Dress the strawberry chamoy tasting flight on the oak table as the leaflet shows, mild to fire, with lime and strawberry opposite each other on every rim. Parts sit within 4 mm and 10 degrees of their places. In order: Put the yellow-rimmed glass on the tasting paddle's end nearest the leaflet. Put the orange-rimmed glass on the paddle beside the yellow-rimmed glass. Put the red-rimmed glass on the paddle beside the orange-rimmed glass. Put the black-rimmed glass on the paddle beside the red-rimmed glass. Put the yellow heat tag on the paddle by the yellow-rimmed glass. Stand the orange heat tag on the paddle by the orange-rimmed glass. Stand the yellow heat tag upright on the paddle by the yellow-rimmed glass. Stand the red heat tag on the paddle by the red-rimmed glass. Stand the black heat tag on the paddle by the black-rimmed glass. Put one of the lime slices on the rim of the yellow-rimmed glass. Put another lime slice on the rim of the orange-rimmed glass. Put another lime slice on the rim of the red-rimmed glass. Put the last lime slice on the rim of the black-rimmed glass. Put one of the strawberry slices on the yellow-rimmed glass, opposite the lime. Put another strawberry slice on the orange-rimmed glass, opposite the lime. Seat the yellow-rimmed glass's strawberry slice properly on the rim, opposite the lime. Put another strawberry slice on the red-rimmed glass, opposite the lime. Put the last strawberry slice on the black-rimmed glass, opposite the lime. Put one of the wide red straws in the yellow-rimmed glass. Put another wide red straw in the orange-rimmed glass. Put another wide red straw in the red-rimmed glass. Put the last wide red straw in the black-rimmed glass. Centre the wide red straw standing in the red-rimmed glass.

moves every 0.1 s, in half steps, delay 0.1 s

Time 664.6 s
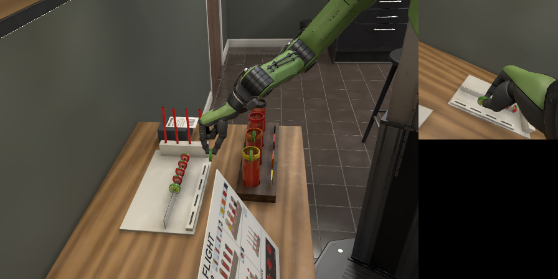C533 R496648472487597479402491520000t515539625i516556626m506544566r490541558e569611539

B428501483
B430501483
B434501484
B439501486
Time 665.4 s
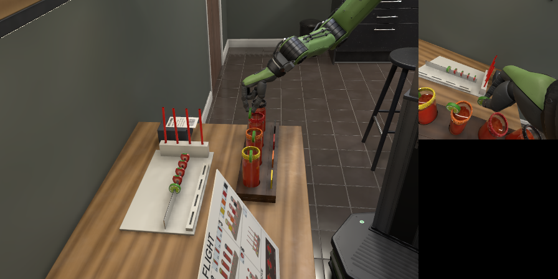C533 R527648523485597480404491528000t515539625i516556626m506544566r490541558e605611584

B477500496
B486500497
hold
hold
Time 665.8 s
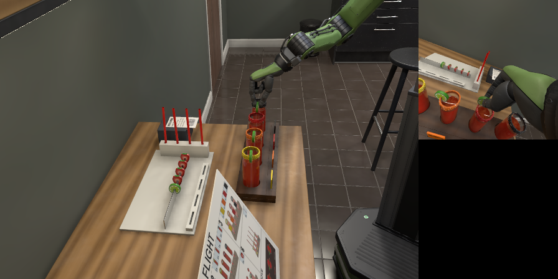C533 R531648530485597480405491528000t515539625i516556626m506544566r490541558e610611589

hold
hold
hold
R499510496500498500500
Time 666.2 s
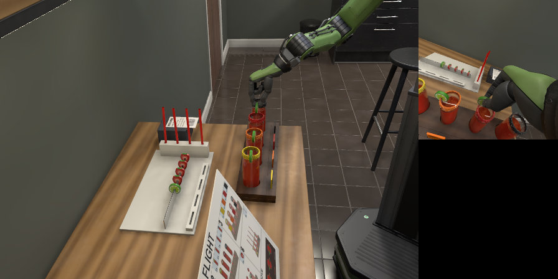C533 R531648529485597480405491529000t515539625i516556626m506544566r490541558e610611589

R495524491498496498500
R495534491498496498500
R495536495498496498500
R498530498500496498500
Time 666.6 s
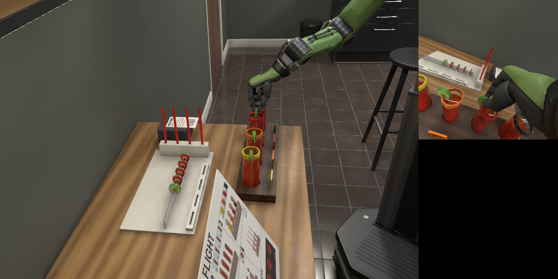C533 R530654528487597479404493526000t515539625i516556626m506544566r490541558e611613587

R500522500
R500516500
R500516500498498500500
R500512500
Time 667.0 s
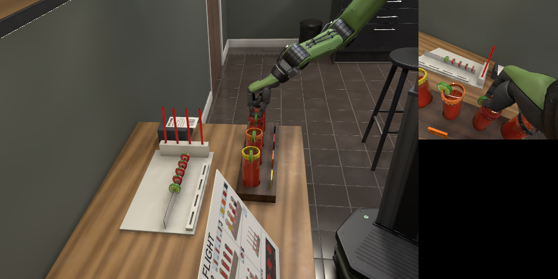C533 R530658528488597478403494525000t515539625i516556626m506544566r490541558e611613586

R502506500500500500500
hold
hold
Rt502505498i501495498
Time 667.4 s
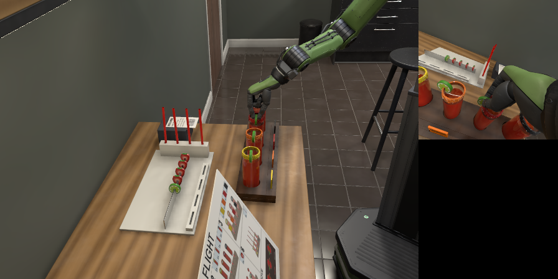C533 R530659528488597478403494524000t515539625i516556626m506544566r490541558e612613586

Rt500502500i500498500
Rt500499500i500501500
Rt500498500i500502500
Rt500497500i500503500
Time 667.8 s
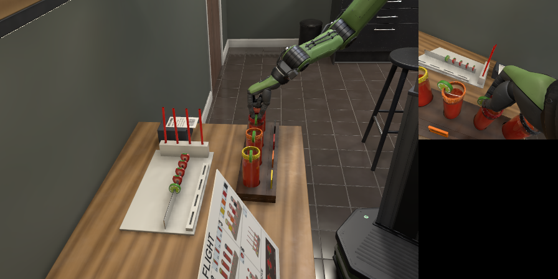C533 R530659528488597478403494524000t515537625i516557626m506544566r490541558e612613586

R500500500t500496500i499505500
Rt500493500i499506500m500500502r500499503
Rm500501504r500499505
Rm500500504r500499506
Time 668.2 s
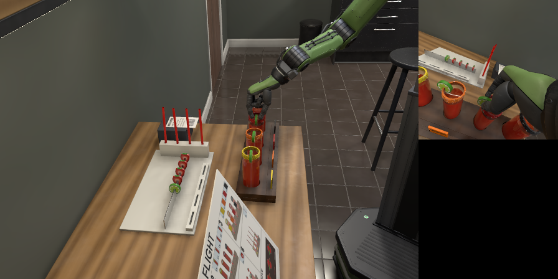C533 R530659528488597478403494524006t515532625i515562626m506544567r490541560e612613586

Rm500501504
Rm500500502r500500503
Rm500500502
R500496500m500500502
R500478498504500499500
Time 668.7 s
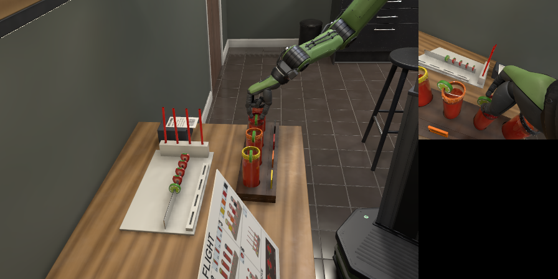C533 R530659528488597478403494524010t515529625i515564626m507544571r490540566e612613586

R500462500506502499500m500500502
R501458508506510499500
R503466520502518498500m500499501
R505478534497528496500m500499501
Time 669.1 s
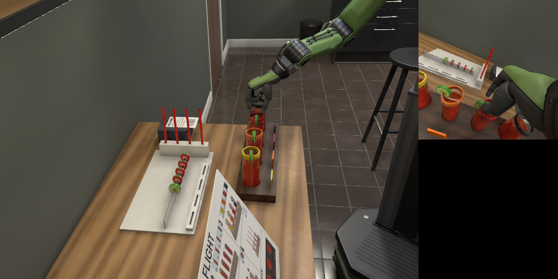C533 R530653528488597481404493527010t515529625i515564626m507544573r490540566e610612586

R506488542496534497500
R506494546496536497500
R504496544496536497500
R504498544496536499500
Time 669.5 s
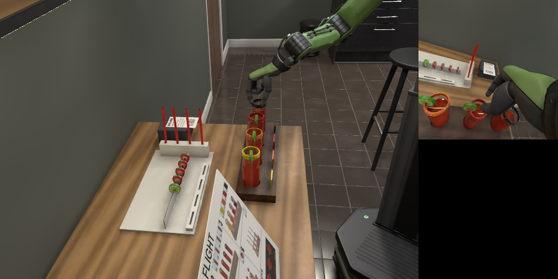C533 R531650536486597481412496547009t515529625i515564626m507544574r490540566e609610590

R504500544496538499500
R506504544496538499500
R506506544498538498500
R506504544498536500500
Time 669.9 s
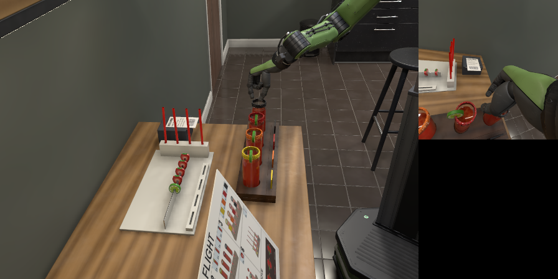C533 R531650545482597482428499569009t515529625i515564626m507544574r490540566e608608592

R506504542498536502500
R508504541498538502500
R510504541498538502500
R509504539501536504500
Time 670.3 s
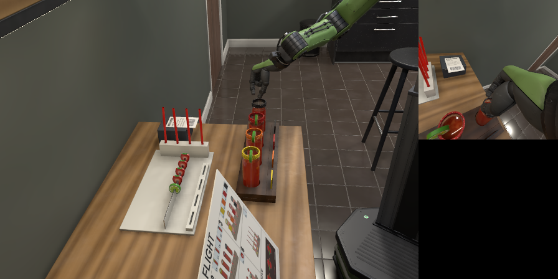C533 R533651555476596486451501587009t515529625i515564626m507544574r490540566e607607594

R509504539501536504500
R511504539501538504500
R511504537501538504500
R511504535501536506500
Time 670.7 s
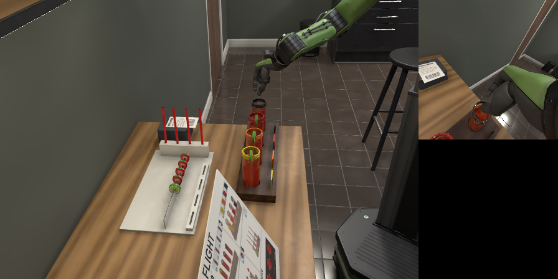C533 R534652562472596492473500596009t515529625i515564626m507544574r490540566e607607594

R510504531503532506500
R508504527503526504500
R507502519503520504500
R504500512502512502500
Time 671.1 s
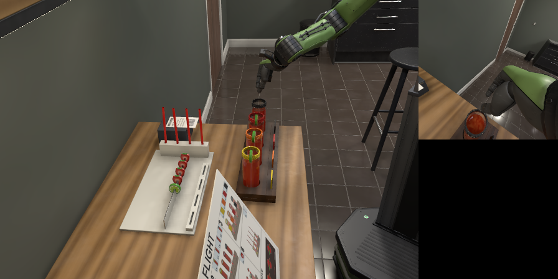C533 R536653569467594501497498600009t515529625i515564626m507544574r490540566e607607594

R503500504
hold
hold
B502500500
B508500501
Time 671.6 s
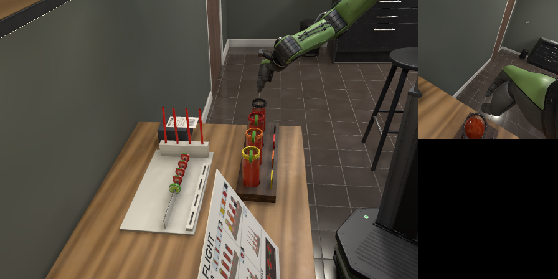C533 R537653570467594502501498600009t515529625i515564626m507544574r490540566e606607594

R500500498500500500500 B516500501
B526500502
R495502495 B535500502
B543500503
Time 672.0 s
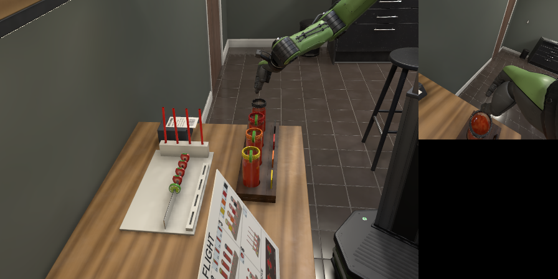C533 R533653566466594502500498600009t515529625i515564626m507544574r490540566e602607589

B550500504
B556500504
B562500504
B567500505
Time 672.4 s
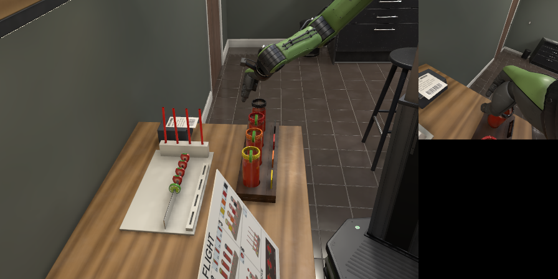C533 R519653550466594502500498600009t515529625i515564626m507544574r490540566e588607574

B570501506
B573501505
B574500504
B574500503
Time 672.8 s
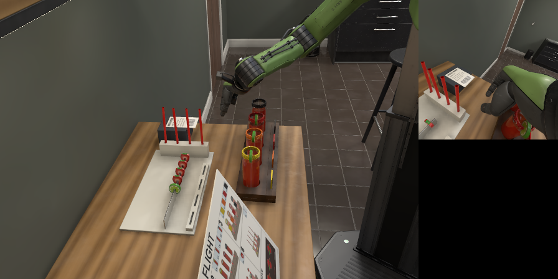C533 R496653523467594501498498600009t515529625i515564626m507544574r490540566e563607546

B573500505
B571500505
B568500504
B563500505
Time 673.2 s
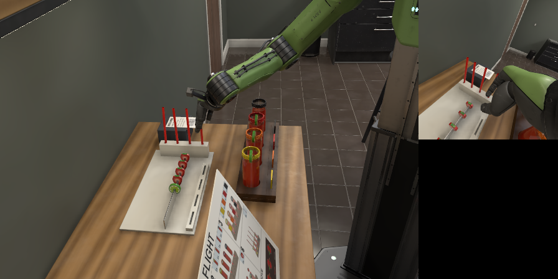C533 R478653502467594501497498600009t515529625i515564626m507544574r490540566e548607528

B558500505
B551500504
B544500503
B537500502
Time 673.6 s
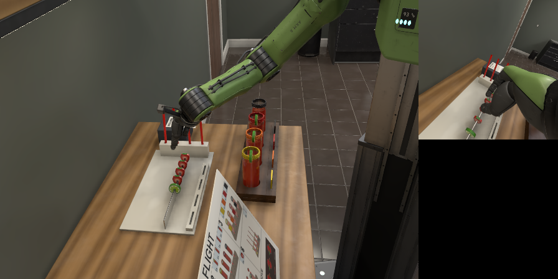C533 R462653482467594501496498600009t515529625i515564626m507544574r490540566e531607509

B529500502
B519500502
B509500501
hold
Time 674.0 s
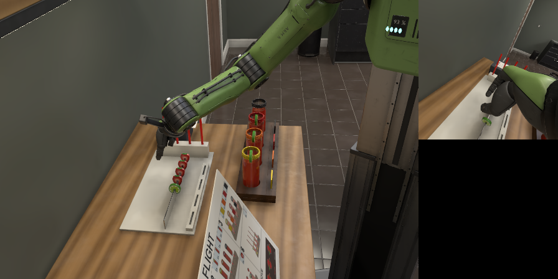C533 R454653471467594501495497600009t515529625i515564626m507544574r490540566e522607499

hold
hold
hold
hold
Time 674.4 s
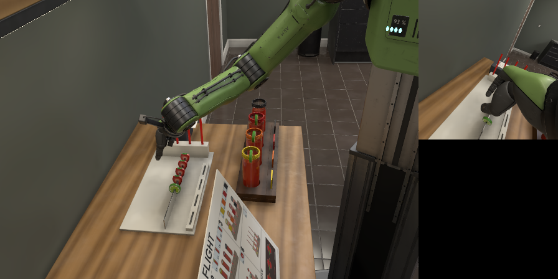C533 R454653472466594500495498600009t515529625i515564626m507544574r490540566e522607498

R504518500500504494500
R510538505501510490500
R515558507501514484500
R517570507500518480500
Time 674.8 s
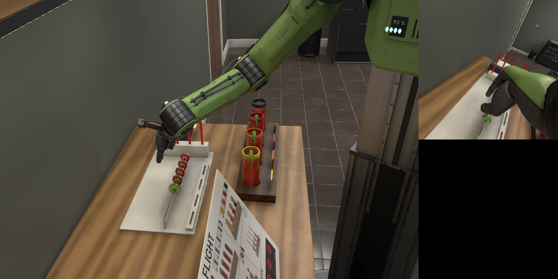C533 R455657472470595502498498600009t515529625i515564626m507544574r490540566e522608496

R522580504502520478500
R524584504502520476500
R520580504502514476500
R512570503500508478500
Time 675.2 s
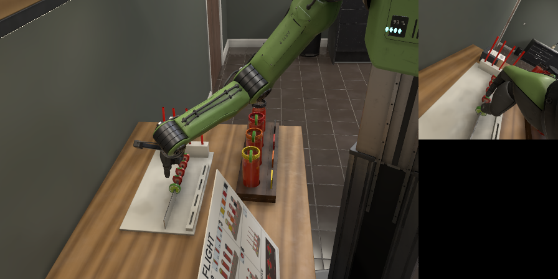C533 R459673473486599506511496599009t515529625i515564626m507544574r490540566e523612486

R504552502499504482500
R500534500499502486500
R500518500
R500506500500500498500
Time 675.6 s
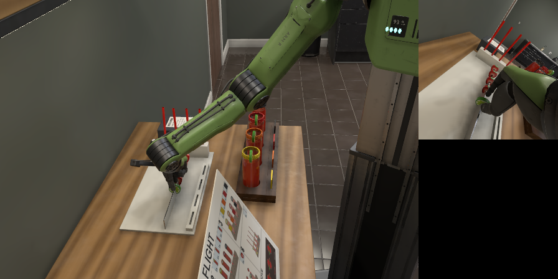C533 R461685474500600506515494599009t515529625i515564626m507544574r490540566e519611477

hold
hold
Rt500505500i501495500
Rt500506500i501494500
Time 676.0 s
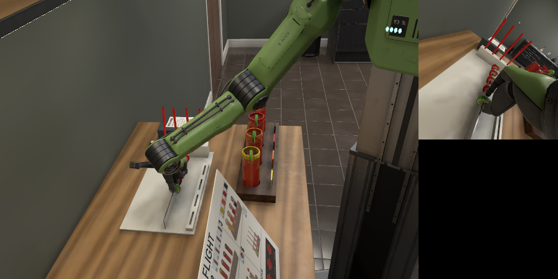C533 R461685474501600505515495599009t515529625i515564626m507544574r490540566e519611476

Rt500506500i501494500
Rt500506500i500494500
Rt500506500i500494500
Rt500506500i501493500
